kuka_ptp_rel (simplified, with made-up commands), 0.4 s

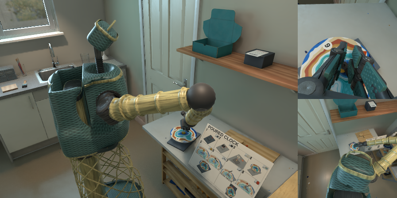R joints 123 41 26 129 -136 4 -140, 575 -78 137, 14 71 -69, 98 -20 0, 14. Torso joints 764. Base. Camera 45 -1224 1060, 20 85 -49, 97 -25 -4

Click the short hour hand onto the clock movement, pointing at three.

PTP_REL {A1 -1.57, A2 0.27, A3 0.90, A4 -0.50, A5 -0.25, A6 -0.58, A7 -0.43}
GRIP(8.9)
